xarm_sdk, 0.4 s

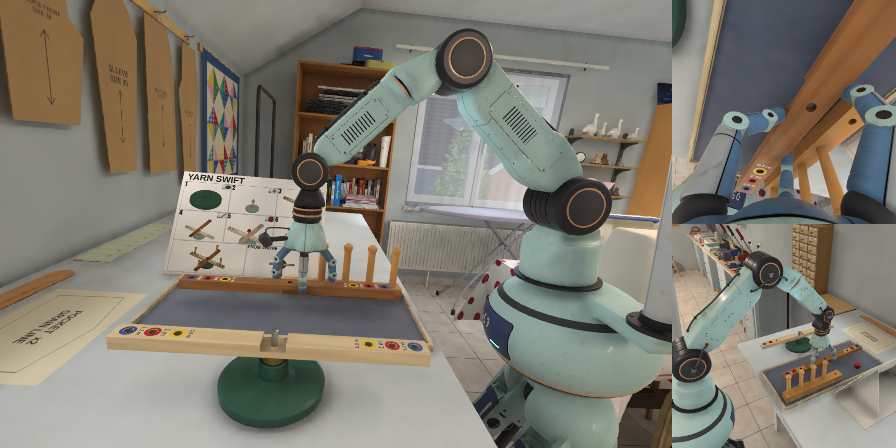R 523 77 917, 0 0 -100, 12 -99 0, 85, tips 0 -6 143, 60 39 146, -61 41 145. Base. Camera 422 728 1212, 6 -97 -22, -99 -8 8
arm.set_servo_cartesian([523.0, 76.7, 916.7, 179.8, 0.2, 6.9])
arm.set_gripper_position(507)
arm.move_thumb(0.0, -6.3, 143.4)
arm.move_index(59.8, 38.7, 145.5)
arm.move_middle(-60.8, 41.3, 145.2)
base.move(0.0, 0.0, 0.0)

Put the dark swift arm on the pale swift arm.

arm.set_servo_cartesian([521.3, 102.1, 961.3, 179.8, 0.1, 18.3])
arm.set_gripper_position(417)
arm.move_thumb(0.0, 10.3, 132.2)
arm.move_index(51.9, 24.0, 147.1)
arm.move_middle(-55.9, 28.8, 147.1)
base.move(-0.1, 0.0, 0.0)
